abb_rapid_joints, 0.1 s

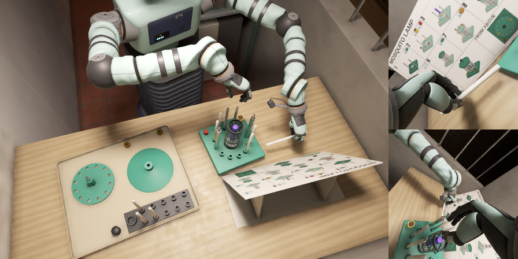R joints 116 46 -76 93 112 -73 53, 534 33 279, 0 0 -100, 71 71 0, 22, tips 13 22 104, 20 57 106, 6 57 105. L joints 82 51 -64 75 77 -71 53, 694 214 96, 4 13 -99, -98 19 -1, 5, tips 12 -28 104, 20 -46 106, 5 -47 105. Torso joints 190. Base. Camera 905 -325 1000, -41 22 -89, 49 87 -1
T_ROB_R: MoveAbsJ [115.7,45.9,-76.0,93.4,111.5,-72.6,52.9], vmax, fine, tool0;
T_ROB_R: g_MoveTo 22.3;
T_ROB_R: Set_thumb [12.8,22.0,104.4];
T_ROB_R: Set_index [20.0,56.8,105.6];
T_ROB_R: Set_middle [5.7,57.0,105.5];
T_ROB_L: MoveAbsJ [81.8,51.1,-63.9,74.5,76.9,-70.8,53.0], vmax, fine, tool0;
T_ROB_L: g_MoveTo 5.3;
T_ROB_L: Set_thumb [12.1,-28.4,104.2];
T_ROB_L: Set_index [20.3,-45.6,105.9];
T_ROB_L: Set_middle [4.8,-47.0,105.2];
Set_torso [190.1];
Set_base [0.0,0.0,0.0];

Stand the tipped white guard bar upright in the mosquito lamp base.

T_ROB_R: g_MoveTo 22.2;
T_ROB_R: Set_thumb [12.8,21.7,104.4];
T_ROB_R: Set_middle [5.7,57.1,105.4];
T_ROB_L: MoveAbsJ [83.2,53.8,-65.9,80.8,73.8,-75.4,52.0], vmax, fine, tool0;
T_ROB_L: g_MoveTo 0.0;
T_ROB_L: Set_thumb [13.2,-34.9,102.3];
T_ROB_L: Set_index [19.4,-42.4,104.4];
T_ROB_L: Set_middle [4.7,-44.8,104.4];
Set_base [-0.1,-0.1,0.0];
